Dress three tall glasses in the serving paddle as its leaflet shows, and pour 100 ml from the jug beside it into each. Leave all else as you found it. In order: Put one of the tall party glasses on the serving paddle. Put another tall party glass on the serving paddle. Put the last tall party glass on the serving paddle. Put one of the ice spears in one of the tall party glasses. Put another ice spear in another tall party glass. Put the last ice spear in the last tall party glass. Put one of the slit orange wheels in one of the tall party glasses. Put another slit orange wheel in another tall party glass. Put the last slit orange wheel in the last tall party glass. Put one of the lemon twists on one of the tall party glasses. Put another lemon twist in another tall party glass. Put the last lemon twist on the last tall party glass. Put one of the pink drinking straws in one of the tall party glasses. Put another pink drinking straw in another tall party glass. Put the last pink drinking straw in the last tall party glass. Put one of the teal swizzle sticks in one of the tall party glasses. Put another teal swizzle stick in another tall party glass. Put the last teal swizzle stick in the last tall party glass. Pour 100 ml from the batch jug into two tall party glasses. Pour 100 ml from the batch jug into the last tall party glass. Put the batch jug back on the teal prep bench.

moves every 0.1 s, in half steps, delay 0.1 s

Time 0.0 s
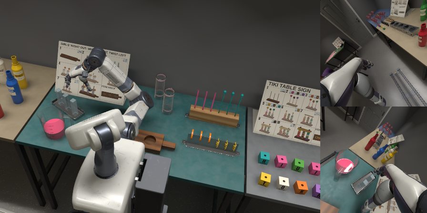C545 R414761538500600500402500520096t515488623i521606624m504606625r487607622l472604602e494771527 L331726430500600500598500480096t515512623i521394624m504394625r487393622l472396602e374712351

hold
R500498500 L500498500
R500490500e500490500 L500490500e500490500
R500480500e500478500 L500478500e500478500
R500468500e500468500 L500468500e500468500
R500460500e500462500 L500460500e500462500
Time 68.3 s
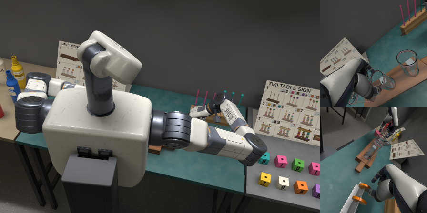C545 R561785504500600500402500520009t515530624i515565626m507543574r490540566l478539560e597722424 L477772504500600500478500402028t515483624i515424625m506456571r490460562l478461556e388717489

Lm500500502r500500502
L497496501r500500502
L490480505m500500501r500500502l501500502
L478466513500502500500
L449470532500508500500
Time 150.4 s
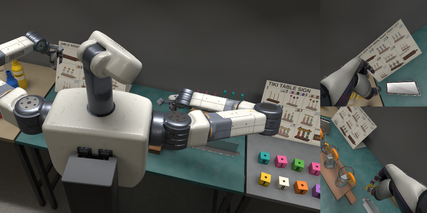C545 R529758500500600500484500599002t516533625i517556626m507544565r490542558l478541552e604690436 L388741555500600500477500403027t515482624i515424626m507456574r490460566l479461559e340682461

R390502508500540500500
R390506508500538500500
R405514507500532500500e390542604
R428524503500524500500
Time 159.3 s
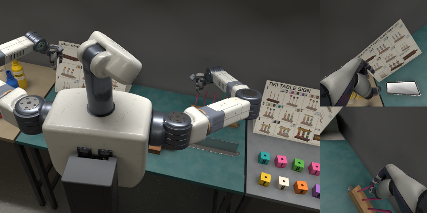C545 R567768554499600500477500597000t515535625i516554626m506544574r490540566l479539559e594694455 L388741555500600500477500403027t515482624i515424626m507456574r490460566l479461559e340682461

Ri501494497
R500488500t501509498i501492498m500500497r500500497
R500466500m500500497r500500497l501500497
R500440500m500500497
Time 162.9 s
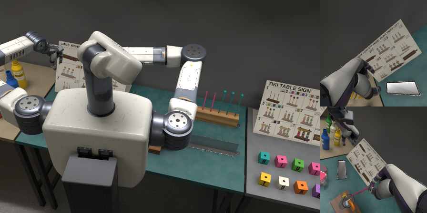C545 R448724519491600504478494597000t515537624i516554626m506544567r490541560l478541554e542674490 L388741555500600500477500403027t515482624i515424626m507456574r490460566l479461559e340682461

hold
hold
hold
hold
hold
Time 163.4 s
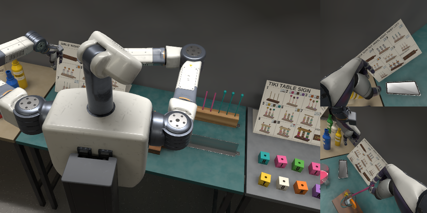C545 R448724518491600504478495597000t515537624i516554626m506544567r490541560l478541554e541674491 L388741555500600500477500403027t515482624i515424626m507456574r490460566l479461559e340682461

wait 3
Rt503505499l501499501
hold
hold
R498506499
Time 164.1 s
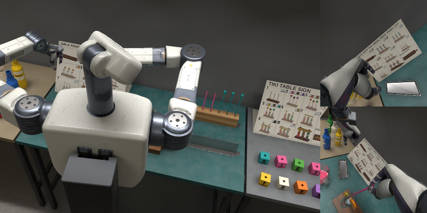C545 R448724518491600504478495597000t516537624i516554626m506544567r490541560l479540555e541674491 L388741555500600500477500403027t515482624i515424626m507456574r490460566l479461559e340682461

R497514497499500502500t500505499
R495526496
R496532499e499516502
R493538502e495516502
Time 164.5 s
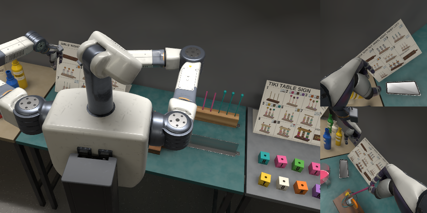C545 R447727517491600503478495597000t517537625i516554626m506544567r490541560l479540555e541676491 L388741555500600500477500403027t515482624i515424626m507456574r490460566l479461559e340682461

R490542505e486518503
R490550503e486528503
R492556503e493532502 Le500498500
R497570501e496542500
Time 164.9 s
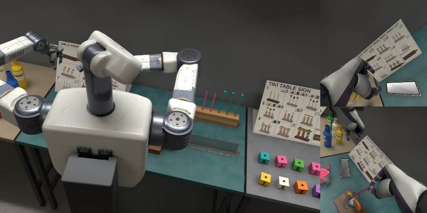C545 R446735518491600503478495597000t516537625i516554626m506544567r490541560l479540555e539679491 L388741555500600500477500403027t515482624i515424626m507456574r490460566l479461559e340682461

R500574500e494540500
R501580498t499505498
R500580500
R500570500
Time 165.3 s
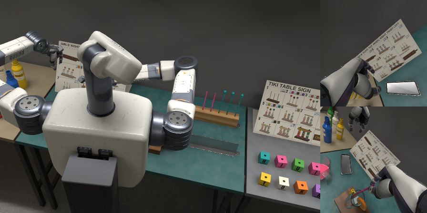C545 R445752518491600503478495597000t516537624i516554626m506544567r490541560l479540555e538688491 L388741555500600500477500403027t515482624i515424626m507456574r490460566l479461559e340682461

R500558500
R500542500e497524497
R500528500e496512499
R500514500
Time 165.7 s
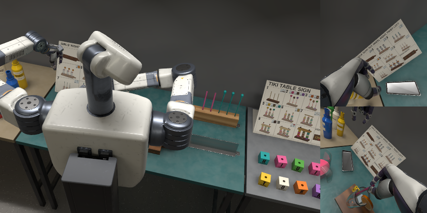C545 R445763518491600503478495597000t515537624i516554626m506544567r490541560l479540555e537696490 L388741555500600500477500403027t515482624i515424626m507456574r490460566l479461559e340682461

hold
hold
hold
Rt500502499i500497499
Rt500499500i500499500
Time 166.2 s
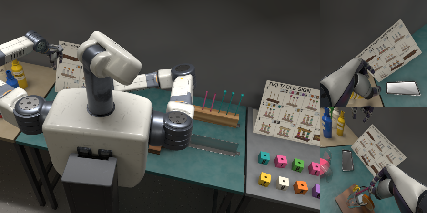C545 R445764518491600503478495597000t515537624i516554626m506544567r490541560l479540555e536696490 L388741555500600500477500403027t515482624i515424626m507456574r490460566l479461559e340682461

Rt500498500i500502500
Rt500496500i499504500
Rt500490500i499513499m500500502r500500501l500500501
Rt500491500r500500502l500500502
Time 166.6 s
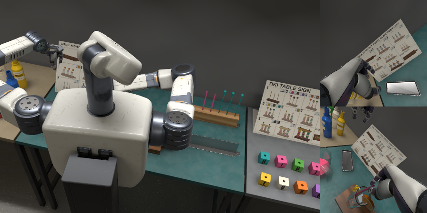C545 R445764518491600503478495597000t515535624i516555626m506544568r490541560l479540555e536696490 L388741555500600500477500403027t515482624i515424626m507456574r490460566l479461559e340682461

Rt500495500i499508500m500500502r500500503l500499504
Rm500500502r500500503l500499503
R502488501m500500502l500500502
R502466501m500500502r500500502l500500501
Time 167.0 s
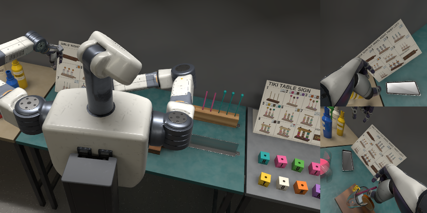C545 R445764518491600503478495597014t515527624i515567626m506544570r490541563l479539558e536696490 L388741555500600500477500403027t515482624i515424626m507456574r490460566l479461559e340682461

R521454506m500500502
R556460515m500500502e556466493
R588476523498500499500m500500502r500499501e583468484
R608490526499500497500e597474475
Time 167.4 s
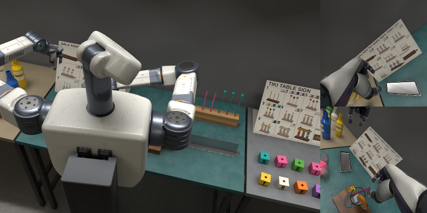C545 R450757519491600503478495597013t515527624i515567626m507544572r490541565l478539559e542692490 L387741555501600500477500403027t515482624i515424626m507456574r490460566l479461559e340682461

R612498527m500500501e596484468
R610500527499500497500e593482463
R610502527e589486457
R608500526499500497500e582486454
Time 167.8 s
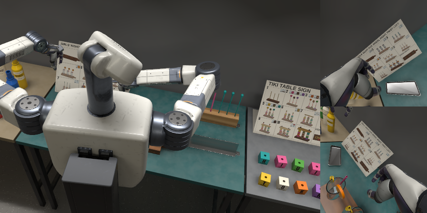C545 R472755524492600503478495598013t515527624i515567626m507544574r490540566l478539559e561687484 L388741555500600500477500403027t515482624i515424626m507456574r490460566l479461559e340682461

R609502528499500497500e576486452
R611502529499500497500e573486449
R613502528499500497500e564484449
R612500527e558482449
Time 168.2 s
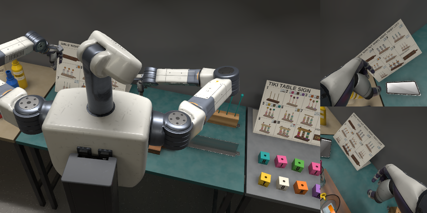C545 R494756530494600502478497598013t515527624i515567626m507544574r490540566l478539559e577685474 L388741555500600500477500403027t515482624i515424626m507456574r490460566l479461559e340682461

R612500527499500497500
R609498528
R610502527499500497500
R612500527499500497500e535486458 Le498500499
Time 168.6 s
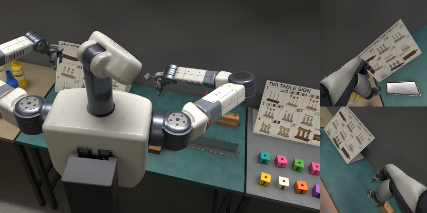C545 R516756535495600501478498598013t515527624i515567626m507544574r490540566l478539559e588682464 L388741555500600500477500403027t515482624i515424626m507456574r490460566l479461559e340682461

R611500529e530486460
R611500529499500497500e524488464
R608502526e520496471
R610500527500500496500e516496474
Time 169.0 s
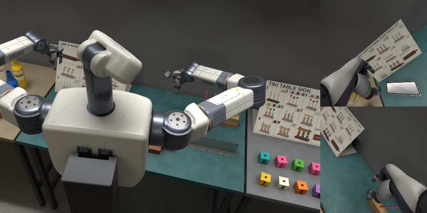C545 R536756540496600501478498598013t515527624i515567626m507544574r490540566l478539559e594679456 L388741555500600500477500403027t515482624i515424626m507456574r490460566l479461559e340682461

R612500527e512496481
R613500530
R607502528501500498500
R602500526
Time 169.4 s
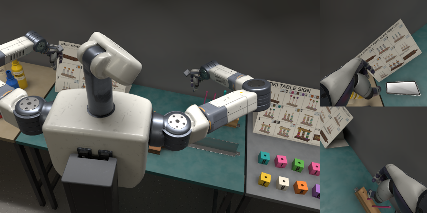C545 R561756546498600500478499598013t515527624i515567626m507544574r490540566l478539559e597679451 L388741555500600500477500403027t515482624i515424626m507456574r490460566l479461559e340683461

R583508519499500497500
R553514514
R523516507
R507510503
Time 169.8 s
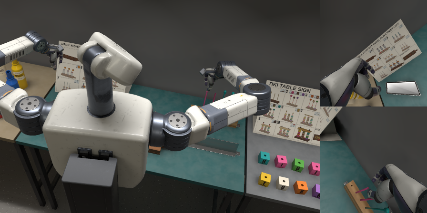C545 R578757551499600500478500598013t515527624i515567626m507544574r490540566l478539559e597683451 L388741555500600500477500403027t515482624i515424626m507456574r490460566l479461559e340683461

hold
hold
hold
hold
hold
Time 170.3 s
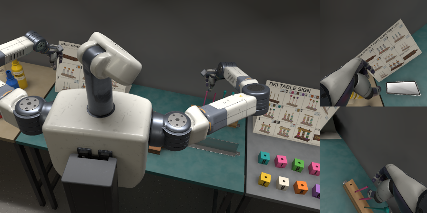C545 R579759551499600500478500598013t515527624i515567626m507544574r490540566l478539559e597684451 L388741555500600500477500403027t515482624i515424626m507456574r490460566l479461559e340683461

hold
R500514500
R499526502
R499536502
R499536504e492508510
